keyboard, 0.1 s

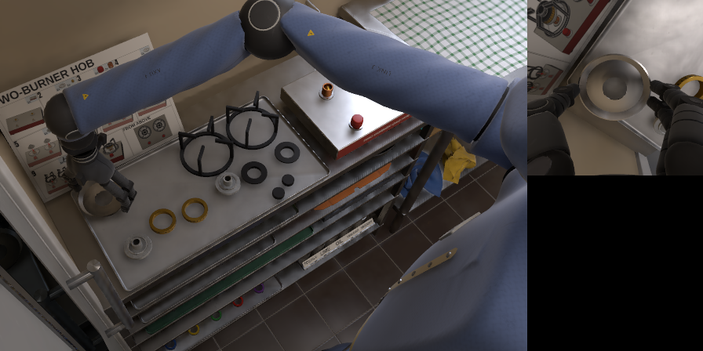R -359 1173 662, 0 100 0, 95 0 -30, 116, tips 0 -71 177, 15 67 178, -15 67 178. Base. Camera 1229, 4 85 53, 100 -4 0

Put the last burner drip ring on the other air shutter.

> r2 w1 x14
